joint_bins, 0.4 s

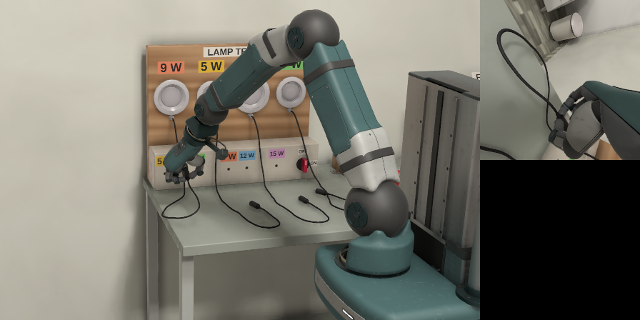R joints 67 25 104 14 -70, 271 -556 845, -40 -51 -77, 92 -23 -32, 0, tips 18 36 105, 19 58 108, 6 45 63. Torso joints 472. Base. Camera 704 1172 1444, -30 -91 -29, -95 30 2

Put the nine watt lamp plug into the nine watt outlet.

154 145 93 179 75 0 128 128 128 128 128 128 128 128 128 128 128 128 128
